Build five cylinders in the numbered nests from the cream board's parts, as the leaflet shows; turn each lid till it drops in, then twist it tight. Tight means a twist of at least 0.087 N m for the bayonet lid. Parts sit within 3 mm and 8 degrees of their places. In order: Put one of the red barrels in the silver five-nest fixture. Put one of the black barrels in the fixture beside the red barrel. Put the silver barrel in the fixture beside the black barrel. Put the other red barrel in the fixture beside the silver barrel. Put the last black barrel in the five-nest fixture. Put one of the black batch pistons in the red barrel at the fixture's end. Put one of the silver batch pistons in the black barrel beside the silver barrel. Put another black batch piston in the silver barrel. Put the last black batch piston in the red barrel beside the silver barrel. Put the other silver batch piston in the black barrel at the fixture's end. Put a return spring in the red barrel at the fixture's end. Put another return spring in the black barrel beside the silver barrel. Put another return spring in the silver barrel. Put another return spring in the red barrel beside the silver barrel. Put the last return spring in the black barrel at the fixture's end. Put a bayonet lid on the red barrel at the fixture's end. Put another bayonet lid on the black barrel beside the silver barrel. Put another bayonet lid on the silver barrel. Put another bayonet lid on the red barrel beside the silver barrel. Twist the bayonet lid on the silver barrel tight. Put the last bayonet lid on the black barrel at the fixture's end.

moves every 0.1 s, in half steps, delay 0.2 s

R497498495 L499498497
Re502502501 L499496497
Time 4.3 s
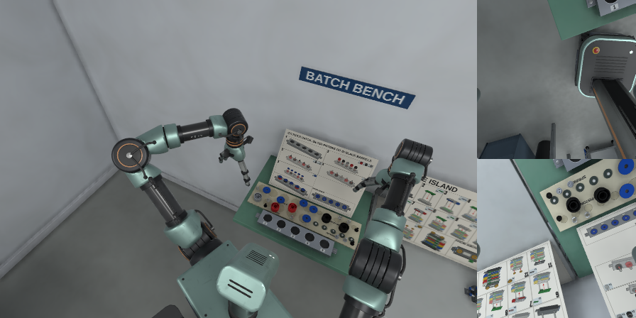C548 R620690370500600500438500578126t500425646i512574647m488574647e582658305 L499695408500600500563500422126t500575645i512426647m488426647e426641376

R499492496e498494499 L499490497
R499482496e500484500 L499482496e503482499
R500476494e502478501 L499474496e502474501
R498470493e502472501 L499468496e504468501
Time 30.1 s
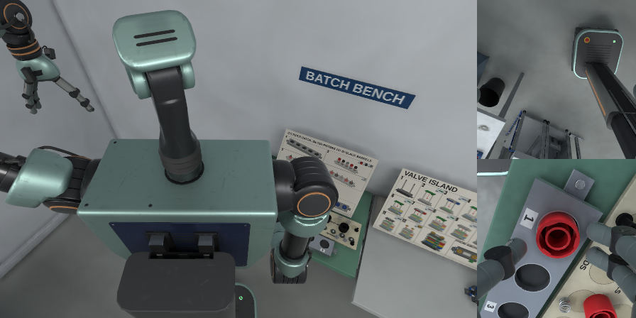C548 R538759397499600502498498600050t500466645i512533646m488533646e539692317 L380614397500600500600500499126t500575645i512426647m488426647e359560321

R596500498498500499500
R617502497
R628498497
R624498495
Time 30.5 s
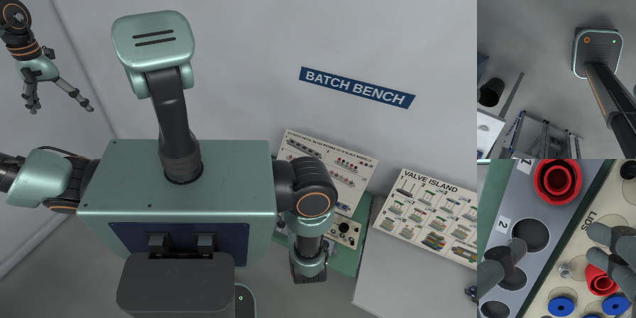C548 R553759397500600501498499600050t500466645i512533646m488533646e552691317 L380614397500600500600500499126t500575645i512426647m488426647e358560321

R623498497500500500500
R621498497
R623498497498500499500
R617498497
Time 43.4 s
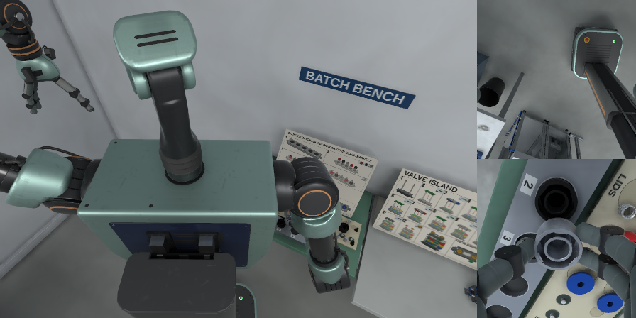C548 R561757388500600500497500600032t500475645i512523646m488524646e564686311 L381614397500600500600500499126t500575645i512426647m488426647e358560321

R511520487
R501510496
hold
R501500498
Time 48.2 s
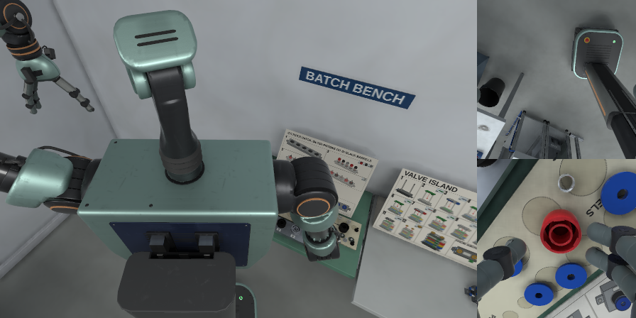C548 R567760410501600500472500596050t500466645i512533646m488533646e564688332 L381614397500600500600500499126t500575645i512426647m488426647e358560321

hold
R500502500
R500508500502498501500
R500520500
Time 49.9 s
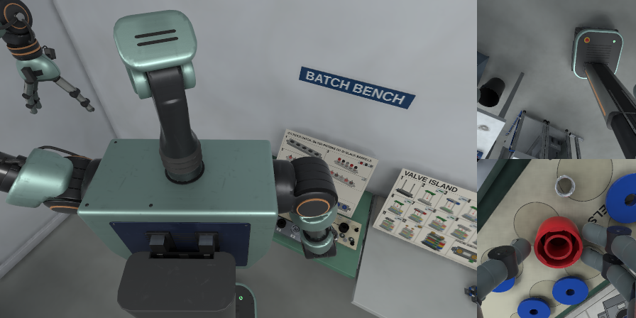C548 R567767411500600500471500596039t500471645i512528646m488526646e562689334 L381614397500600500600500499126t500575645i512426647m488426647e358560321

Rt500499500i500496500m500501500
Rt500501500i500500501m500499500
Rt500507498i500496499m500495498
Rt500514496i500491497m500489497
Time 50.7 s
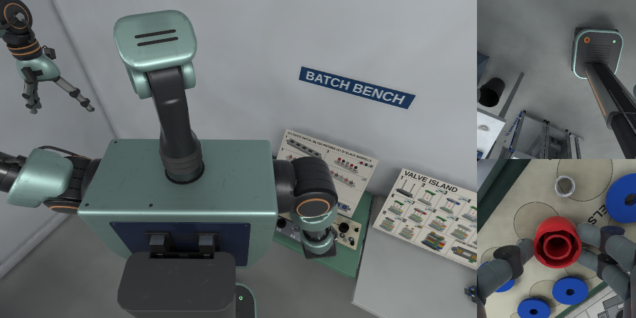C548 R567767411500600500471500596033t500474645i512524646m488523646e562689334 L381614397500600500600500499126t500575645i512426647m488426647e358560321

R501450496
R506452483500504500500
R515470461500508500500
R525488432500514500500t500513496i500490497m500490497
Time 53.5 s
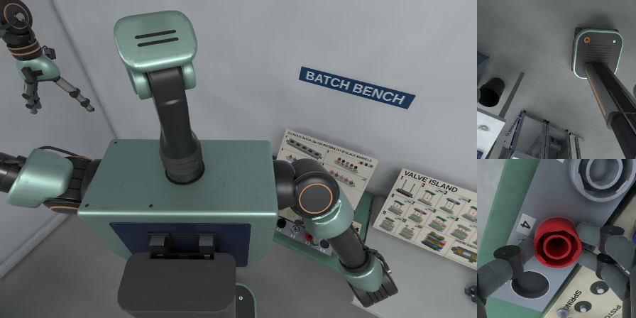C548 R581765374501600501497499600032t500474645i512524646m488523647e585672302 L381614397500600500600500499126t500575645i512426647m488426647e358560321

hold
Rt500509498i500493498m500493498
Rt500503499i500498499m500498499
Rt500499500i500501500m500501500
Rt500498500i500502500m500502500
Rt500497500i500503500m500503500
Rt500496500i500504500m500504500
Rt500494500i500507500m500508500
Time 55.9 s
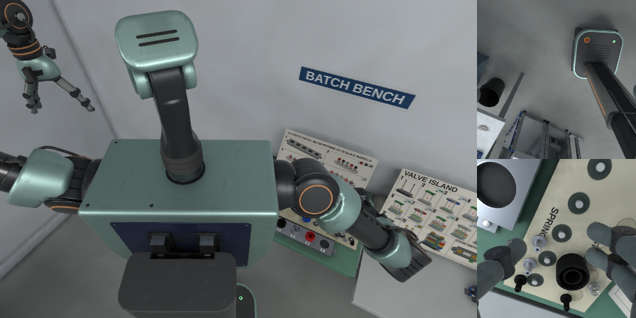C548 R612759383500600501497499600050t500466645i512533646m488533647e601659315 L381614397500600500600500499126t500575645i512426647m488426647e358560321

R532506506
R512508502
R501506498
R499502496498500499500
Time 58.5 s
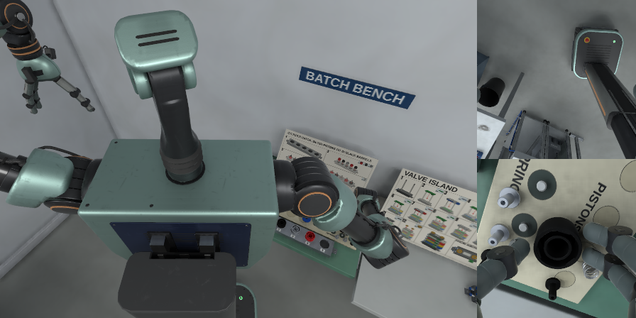C548 R621767385500600500497500600042t500470645i512529646m488528647e596667322 L381614397500600500600500499126t500575645i512426647m488426647e358560321

Rt500504500i500495500m500495500
Rt500504500i500495500m500495500
Rt500499500i500495500m500500499
Rt500503499i500498499m500497499
Rt500511497i500494498m500492498
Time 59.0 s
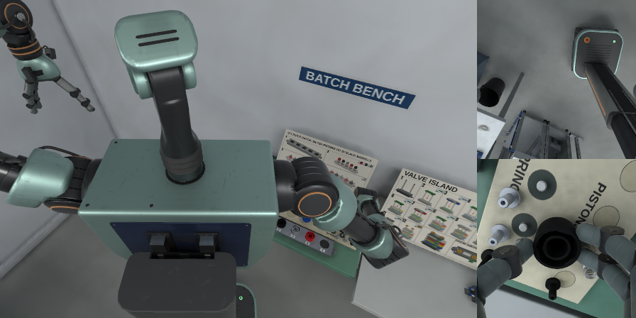C548 R621767385500600500497500600034t500473645i512523647m488524647e596667322 L381614397500600500600500499126t500575645i512426647m488426647e358560321

Rt500518495i500490497m500487497
Rt500517494i500488496m500487496
R500494500t500517495i500487496m500486496
R500486500
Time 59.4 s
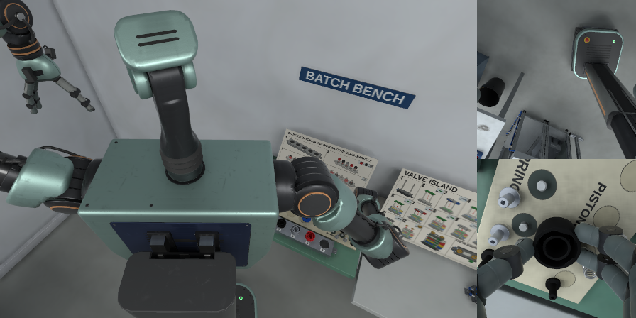C548 R621767385500600500497500600031t500475645i512523646m488523647e596667322 L381614397500600500600500499126t500575645i512426647m488426647e358560321

R501470498
R499452497
R491452490
R479468482
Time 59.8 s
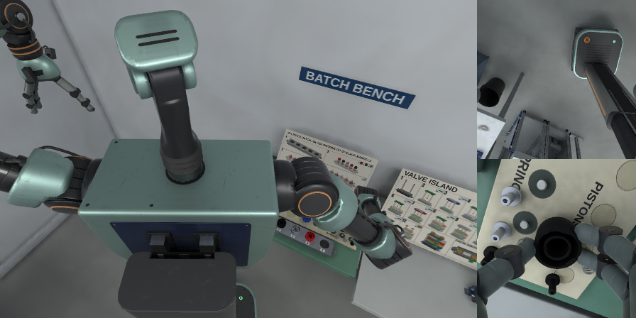C548 R621764386500600500497500600031t500475645i512523646m488523647e598665321 L381614397500600500600500499126t500575645i512426647m488426647e358560321

R458484467
R434494450
R419498439
R413498433
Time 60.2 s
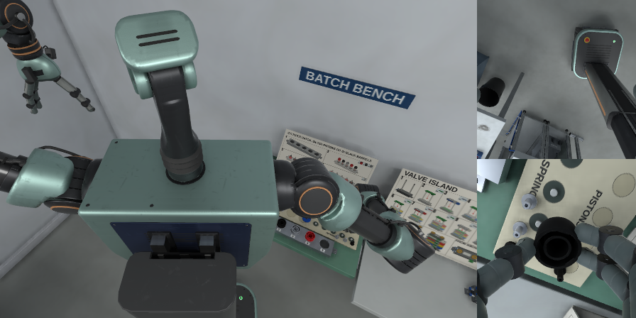C548 R617757382500600500497500600031t500475645i512523646m488523647e604656316 L381614397500600500600500499126t500575645i512426647m488426647e359560321

R425504441
R444516458
R468520476
R487518489
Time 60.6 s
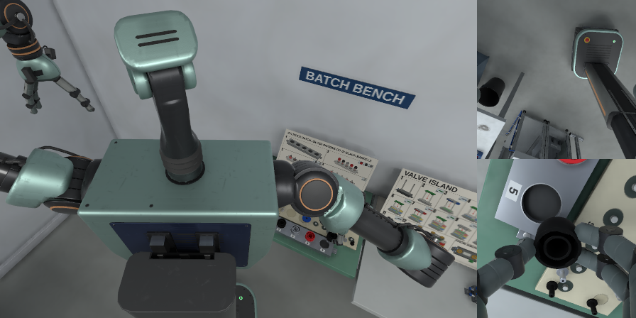C548 R598757368500600500497500600031t500475645i512523646m488523646e603652305 L381614397500600500600500500126t500575645i512426647m488426647e359560321

R497512497
hold
hold
R501500498
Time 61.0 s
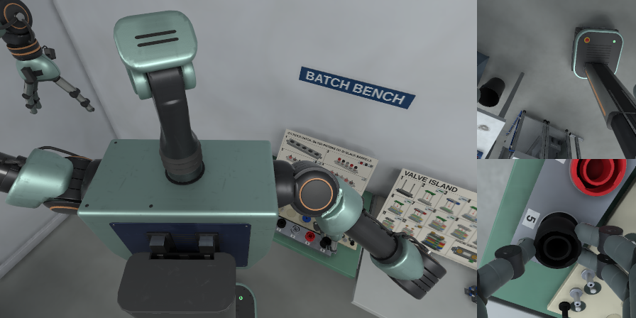C548 R595761366500600500497500600031t500475645i512523646m488523647e600655303 L381614397500600500600500500126t500575645i512426647m488426647e359560321

hold
R499502497502500494500
R498506499502500482500
R498510499501500479500
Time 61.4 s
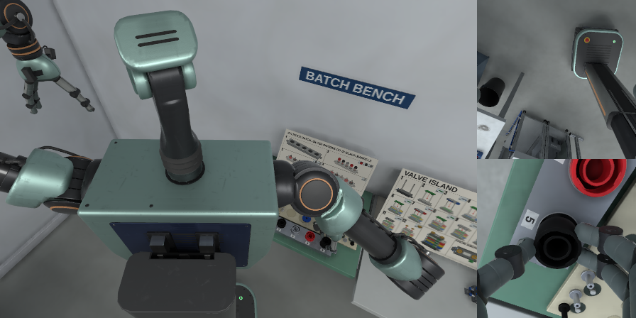C548 R595761366501600500497500600031t500475645i512523646m488523647e600656302 L381614397500600500600500499126t500575645i512426647m488426647e358560321

R497508501502500488500
R496506499
R494502500
R494502498499500502500
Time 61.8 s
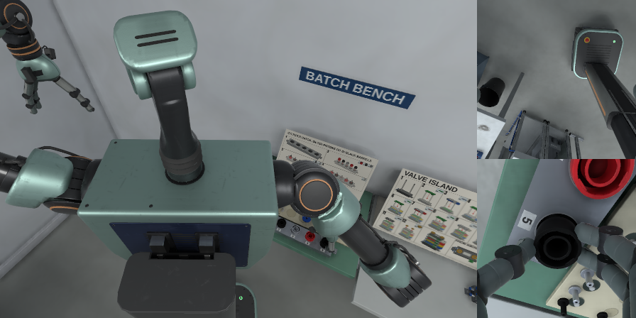C548 R595763366511599501497499600031t500475645i512523646m488523647e594661300 L381614397500600500600500499126t500575645i512426647m488426647e359560321

R498504499500500506500
R504508499499500510500
R507508498499500515500
R507504498499500515500
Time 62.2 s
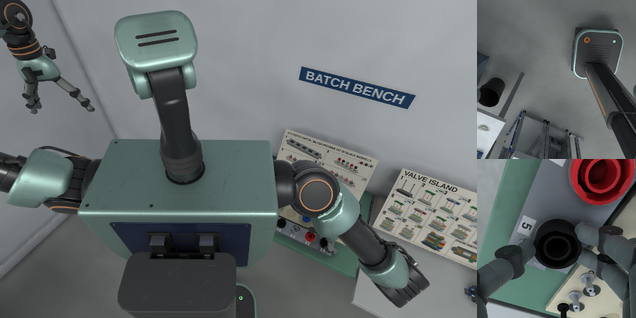C548 R595764367507600501497499600031t500475645i512523646m488523647e595661301 L381614397500600500600500499126t500575645i512426647m488426647e359560321

hold
hold
hold
Rt500508497i500493498m500493498
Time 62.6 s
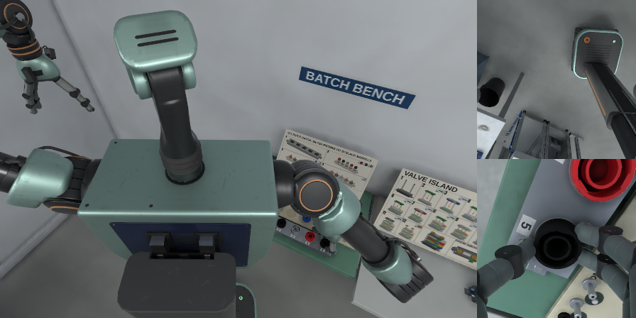C548 R595765366501600500497500600034t500473645i512523646m488524647e596660302 L381614397500600500600500499126t500575645i512426647m488426647e358560321

Rt500499500i500499500m500499500
Rt500499500i500502500m500501500
Rt500498500i500503500m500503500
Rt500497500i500504500m500504500
Rt500493500i500508500m500509500
R500500500m500507500
Rt500496500
hold
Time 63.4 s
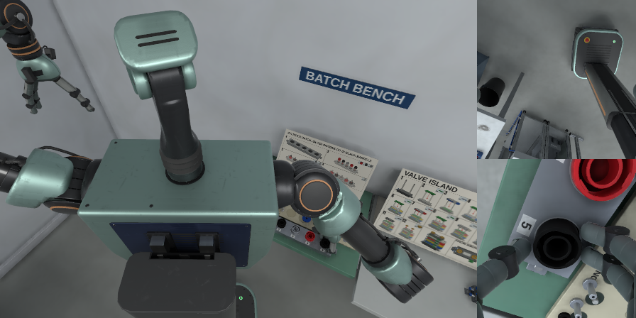C548 R595765366501600500497500600047t500467645i512531647m488531647e596660302 L381614397500600500600500499126t500575645i512426647m488426647e359560321

Ri500501500
R501492498
R501478498
R501470498
R499468497
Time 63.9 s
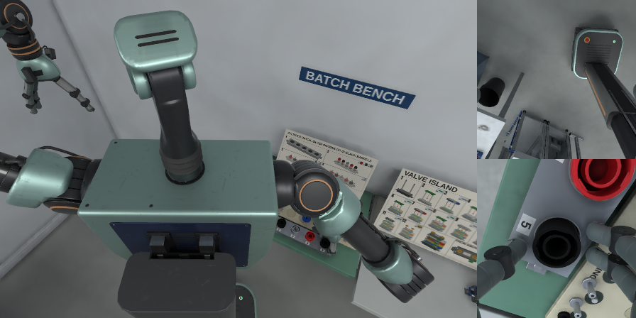C548 R595764366501600500497500600050t500466645i512533647m488533647e597660302 L381614397500600500600500499126t500575645i512426647m488426647e359560321

R498474499
hold
hold
R499498497
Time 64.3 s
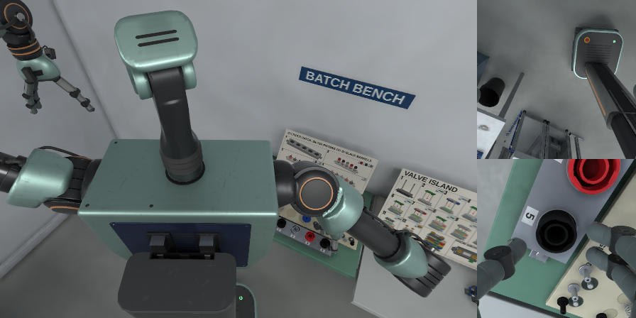C548 R595759367501600500497500600050t500466645i512533647m488533647e603652303 L381614397500600500600500499126t500575645i512426647m488426647e359560321

hold
hold
R494498506500502500500t500508500i500492500m500491500
R482498515500504500500t500512500i500488500m500488500
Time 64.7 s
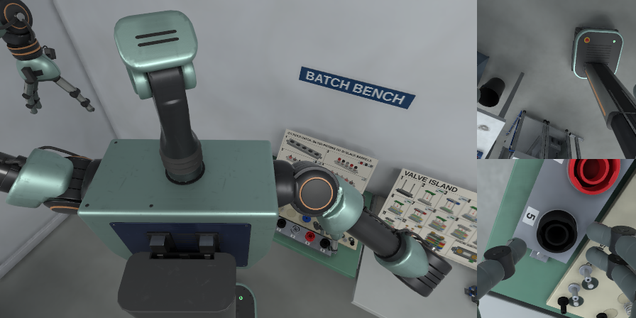C548 R595759366501600500497500600050t500466645i512533647m488533647e603652303 L381614397500600500600500499126t500575645i512426647m488426647e359560321

R457500534500508500500t500512500i500488500m500488500
R430498557500512500500t500511500i500489500m500489500
R412498572500514500500t500504499i500497499m500496499
R404498577500516500500t500502500i500497500m500497500
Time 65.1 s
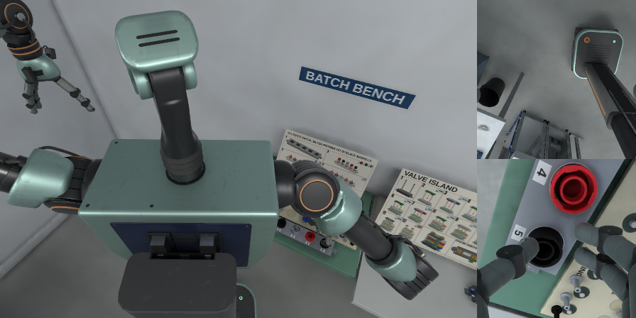C548 R589759372500600500502500600027t500478645i512521647m488521647e599658303 L381614397500600500600500499126t500575645i512426647m488426647e359560321

R401498581500516500500t500503499i500497499m500497499
R400498583500516500500t500510497i500492498m500492498
R400498583500518500500t500501500i500499500m500499500
R399498582500518500500t500505499i500496499m500495499
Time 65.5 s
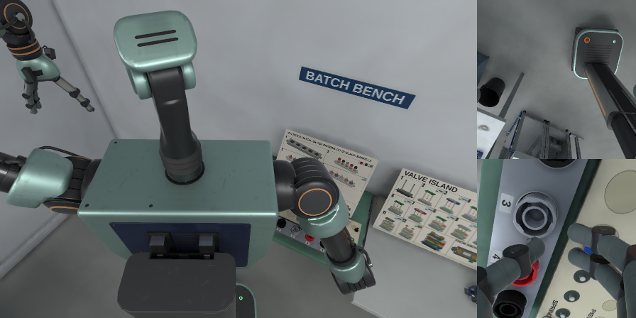C548 R566758391500600500515500599014t500485644i512515646m488515646e570684313 L381614397500600500600500499126t500575645i512426647m488426647e359560321

R404500577500516500500t500496502i500503501m500502501
R409500575500516500500i500502501
R424502563502514501500
R446506541503510499500
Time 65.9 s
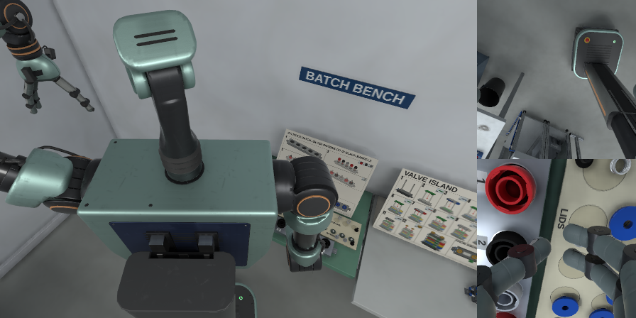C548 R545759409500600500527501596013t500485645i512515646m488514646e545692330 L380614397500600500600500499126t500575645i512426647m488426647e359560321

R471510522
R492512506
hold
R503502499
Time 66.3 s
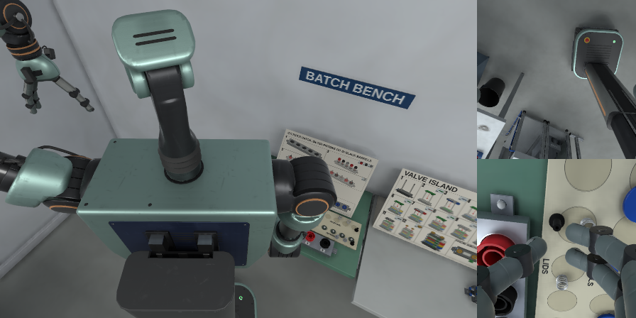C548 R537760415501600500532500595015t500483645i512516646m488515646e537692336 L380614397500600500600500500126t500575645i512426647m488426647e358560321

hold
hold
R501504498
R501510498499500502500
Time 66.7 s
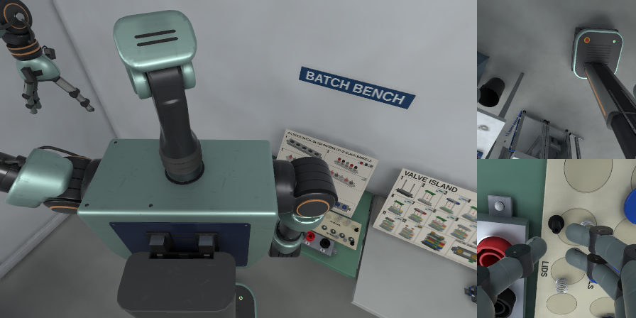C548 R537761415500600500531499595015t500483645i512516646m488515646e537692336 L380614397500600500600500499126t500575645i512426647m488426647e358560321

R503520499
R503526499
R501522498
R501514498
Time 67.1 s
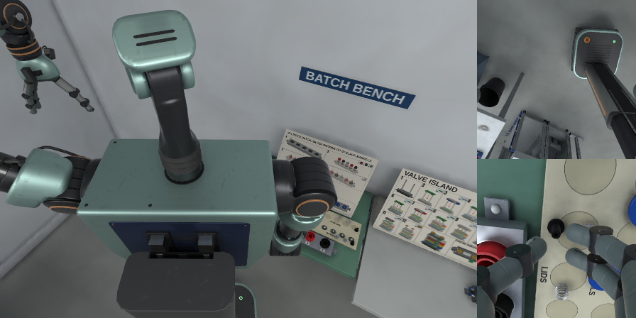C548 R537764415500600500531500595015t500483645i512516646m488515646e537692337 L380614397500600500600500500126t500575645i512426647m488426647e358560321

hold
hold
hold
Rt500505500i500496500m500496500
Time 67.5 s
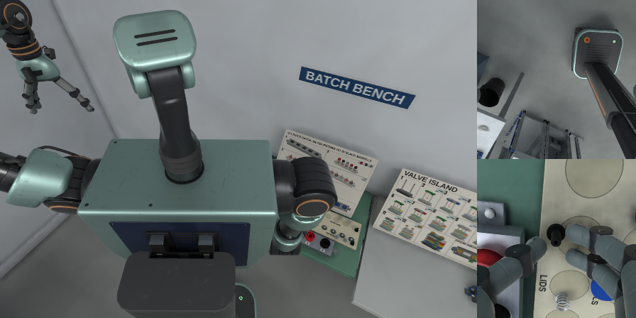C548 R537767415500600500531500595015t500483645i512516646m488515646e537692337 L380614397500600500600500499126t500575645i512426647m488426647e358560321

hold
R501500498t500505500i500495500m500496500
Rt500505500i500495500m500496500
Rt500505500i500495500m500496500
Rt500505500i500495500m500496500
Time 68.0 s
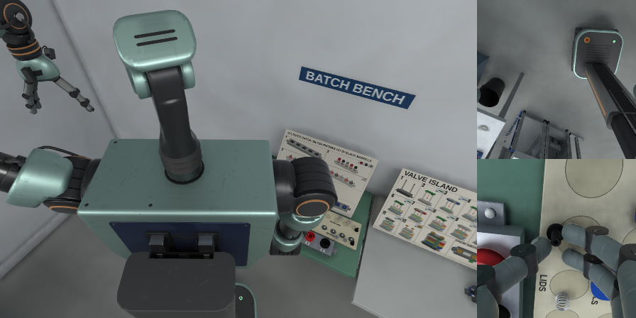C548 R537767415500600500531500595006t500488645i512511646m488511646e537692337 L380614397500600500600500499126t500575645i512426647m488426647e358560321

Rt500499500i500500499m500495500
Rt500502499i500498499m500499500
Rt500505498i500495498m500499499
Rt500507497m500499498
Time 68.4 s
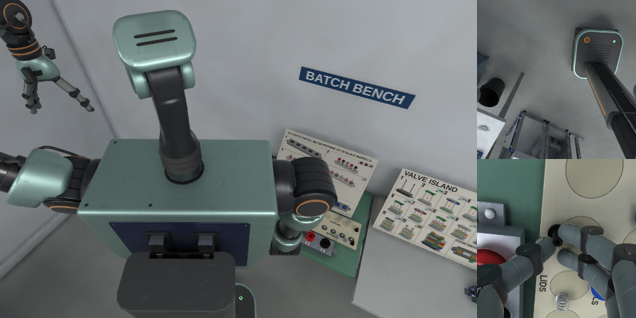C548 R537767415500600500531500595001t500490646i512510647m488506647e537692337 L380614397500600500600500499126t500575645i512426647m488426647e358560321

R503492499i500494498m500498499
R503480499t500505498
R501464496
R501448492
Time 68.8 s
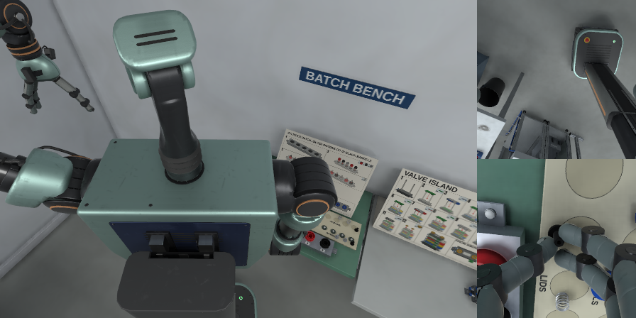C548 R537766415500600500531500595000t500492645i512510647m488505645e537692337 L380614397500600500600500499126t500575645i512426647m488426647e358560321

R503450473
R504472444
R507490422
R508498420
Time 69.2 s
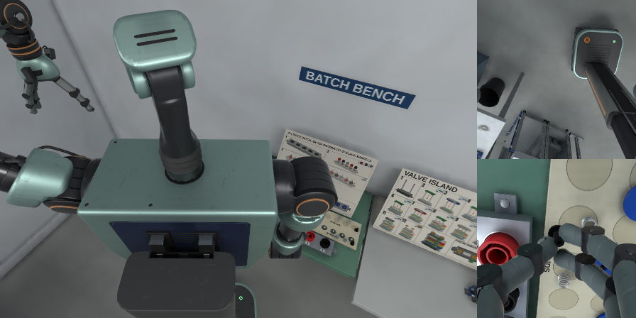C548 R537757411500600500531500595000t500492645i512510647m488505645e537693330 L380614397500600500600500499126t500575645i512426647m488426647e358560321

R506502439
R503508467
R501508490
hold
